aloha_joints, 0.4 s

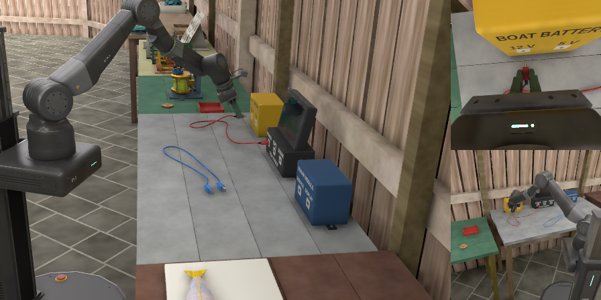R joints -58 61 61 -24 38 51, 549 553 54, 41 17 -90, 39 -92 0, 13. Torso joints 494. Base. Camera 970 -1398 679, -22 91 -36, 97 25 3
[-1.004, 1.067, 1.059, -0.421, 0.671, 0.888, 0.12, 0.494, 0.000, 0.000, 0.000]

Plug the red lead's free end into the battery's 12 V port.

[-1.002, 1.072, 1.047, -0.417, 0.678, 0.884, 0.00, 0.494, 0.000, 0.000, 0.000]
